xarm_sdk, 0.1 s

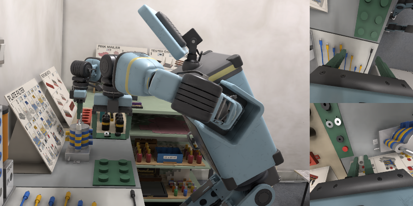R 570 -173 121, 0 -1 -100, 0 100 -1, 16. L 441 273 186, 0 0 -100, -100 1 0, 88. Base. Camera 467 1206 484, -16 -97 -20, -99 14 9
right.set_servo_cartesian([569.8, -173.0, 121.2, -179.6, -0.1, -179.9])
right.set_gripper_position(122)
left.set_servo_cartesian([440.5, 273.0, 186.0, 179.9, 0.2, -90.3])
left.set_gripper_position(684)
base.move(0.0, 0.0, 0.0)

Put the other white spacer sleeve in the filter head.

right.set_servo_cartesian([564.0, -127.1, 154.2, -179.7, -0.1, -180.0])
right.set_gripper_position(67)
left.set_servo_cartesian([440.5, 272.9, 185.6, 180.0, 0.2, -90.4])
base.move(-0.1, 0.2, 0.0)
